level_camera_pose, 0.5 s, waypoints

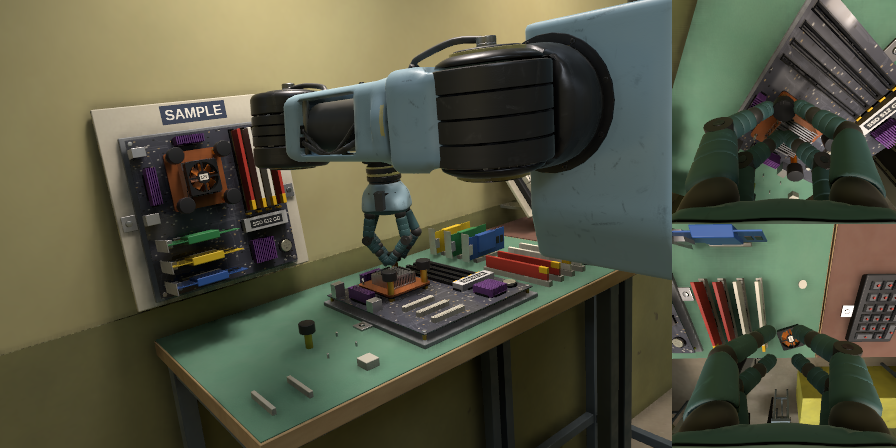R 405 225 1027, 0 100 0, 82 0 57, 16, tips 19 -16 131, 19 16 131, -19 16 131, -19 -17 131. L 68 278 937, 0 100 0, 94 0 -33, 16, tips 21 16 129, 19 -17 130, -19 -5 131, -19 4 131. Base. Camera 350, -2 22 98, 99 11 0
R601556507500600500582500557016t500500500i500500500m500500500r500500500 L517570484500600500594500467016t500500500i500500500m500500500r500500500 B500500500

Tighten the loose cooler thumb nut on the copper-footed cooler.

Ri500501500r500501500 L515569485500600500572500430000t497468480i501547461m500545453r500456452
